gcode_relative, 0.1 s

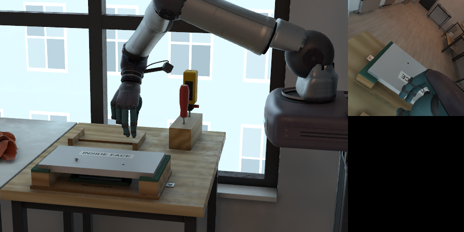R 526 -111 107, -1 0 -100, 1 100 0, 16, tips 15 32 124, 24 62 126, 6 63 125, -10 40 66, -21 40 59. Base. Camera 156 1413 596, 16 -95 -27, -99 -17 2

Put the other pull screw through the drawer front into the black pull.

G91 G1 X-7.1 Y-9.1 Z-3.8 A0.0 B0.0 C0.0 S15.8
